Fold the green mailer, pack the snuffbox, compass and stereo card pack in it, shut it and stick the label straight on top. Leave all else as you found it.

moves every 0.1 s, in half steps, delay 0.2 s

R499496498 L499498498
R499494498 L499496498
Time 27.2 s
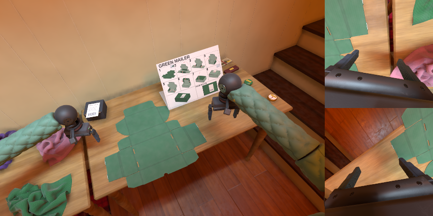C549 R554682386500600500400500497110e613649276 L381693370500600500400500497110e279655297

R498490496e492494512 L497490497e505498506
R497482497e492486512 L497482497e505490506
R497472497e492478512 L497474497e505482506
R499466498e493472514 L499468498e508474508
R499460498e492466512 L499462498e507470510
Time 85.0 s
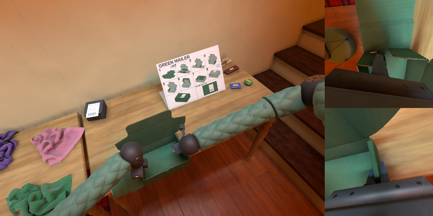C549 R500717369481588544592500539009e626624364 L454711334498600505511496599000e372653237

L542498490499590503500
L536500486499578503500
L526498484499562503500
L513498490499536503500
L505498496500512500500
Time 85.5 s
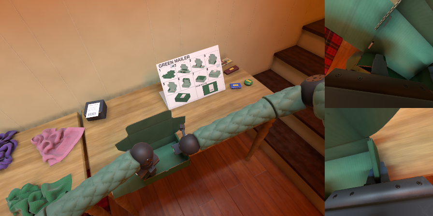C549 R499717369481588544592500539009e626624364 L463711332498600505576499565000e371647245

hold
hold
L498496501
L493484510
L486468517501502502500
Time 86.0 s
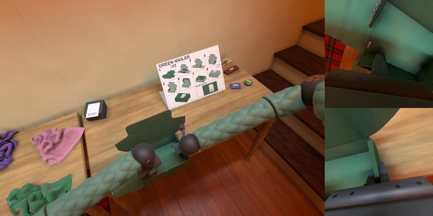C549 R499717369481588544592500539009e626624364 L463711331498600505579499561000e371647245

L472452517507508506500
L459444507516516511500
L448448482530526517500
L441458456541532523500
L439486433546526525500
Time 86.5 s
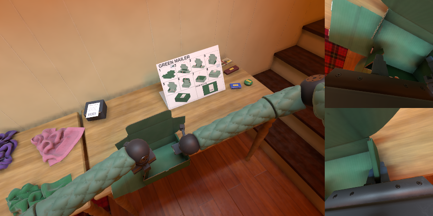C549 R500717369481588544592500539009e626624364 L453699332489597522588499548000e364638241

L442514423549516526500
L446534417550506524500
L452542421548502520500
L449548420548500520500
L451548423548500520500e496506392
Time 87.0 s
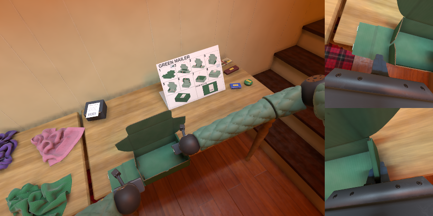C549 R500717369481588544592500539009e626624364 L439704313475577558592500539000e354635208

L455558434543500518500
L466574463530502513500
L471586493519500509500
L476582524
L476562545503500501500
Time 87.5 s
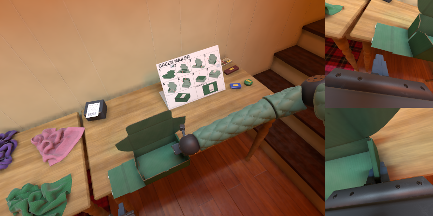C549 R500717369481588544592500539009e626625364 L428722300467551579592500539000e356640189

L473528562e505510541
L476494559e497494538
L485464535
L492446512
L496436502
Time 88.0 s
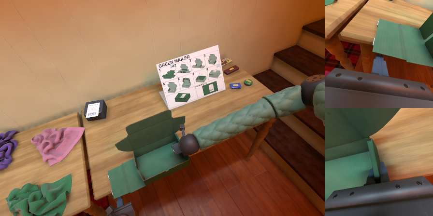C549 R500717369481588544592500539009e626624364 L421726313466550580592500539000e357642195

L503432501
L513422505
L522414510
L532412514e492484527
L545414522497500499538
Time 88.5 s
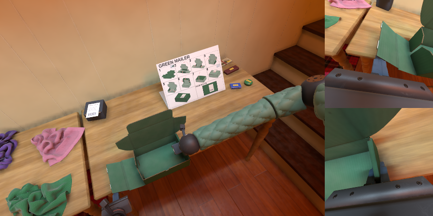C549 R500717369481588544593501538009e627625364 L424707315467550580592500539000e354635194

L548422533489500496500
L538436551479500492540
L516460571466500487531
L499480586455498483519
L494492595452498480500
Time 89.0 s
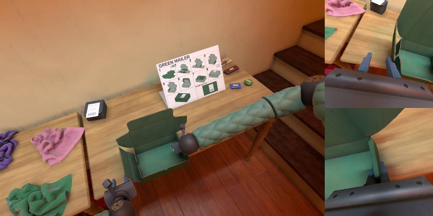C549 R500717369485589543594500534011e626625364 L432692325470563571592501538053e353632208

L502498593452498480507
L524504573468498486500
L544508550483498492500e533512588
L557516536492498497504
L562524527495498498510
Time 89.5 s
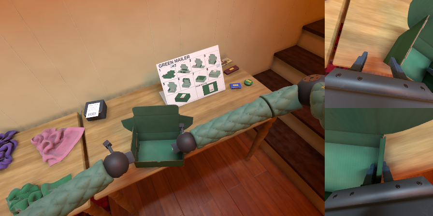C549 R501718369489590541595496532021e624624365 L434691344480585548593500538062e356628231

L551536521
L532542514
R497504499 L520548506
L510550502500500500486
L504544500
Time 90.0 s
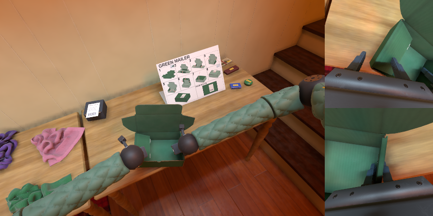C549 R500717369483588544593499537018e625625364 L446700349481587546592500538072e363635241

L502540499500498500470
L502536499
L502532499501500502490
L502530499501500502490
L507528501500498500490
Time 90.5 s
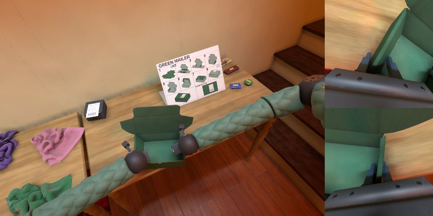C549 R500717369485588544593497537017e625624364 L445710349481587546592500538038e364639240

L508520503500498500500
hold
hold
hold
hold
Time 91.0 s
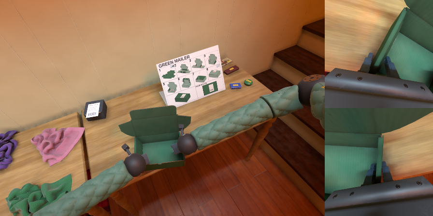C549 R500717369486589545593496536018e624624364 L445713348483587547593498537035e364640239

hold
L503502503500494504510
L501500502500494504507
L499498503
L496498502499494507509
L494494496500496504500
L491492495501498502513
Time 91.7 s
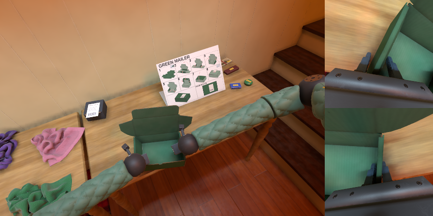C549 R500717369483588544592499538015e626625364 L445713349482587546593499538042e365640240

L491492495
L492492497
L495494498
hold
hold
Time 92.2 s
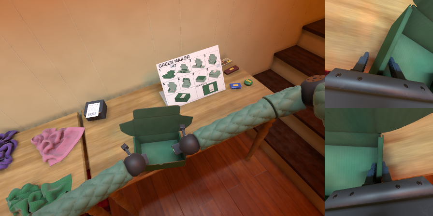C549 R500717369481588544592500539015e627625364 L444711348481587546592500538056e364639238

L499494498499506503500
L500488500499512507497
L503482503500520511500
L504480505501526513497
L504480509501526513500
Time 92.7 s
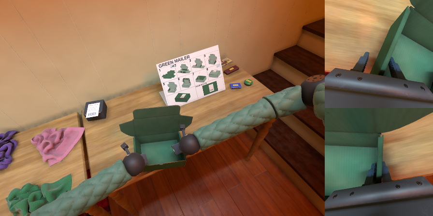C549 R500717369481588544592501539015e627625364 L444710348481586547594503533053e363637239

L504484514500522511495
L502488523498514505500
L500492530499506503495
L499496533
L500496535500500500495
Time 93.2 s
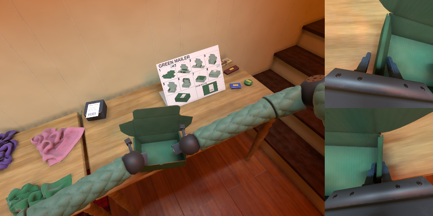C549 R500717369481588544592501538015e626625364 L444706353483585550598511514041e363633243

L499496538
L499496533
L500498524
L499496518503500501464
L498496510
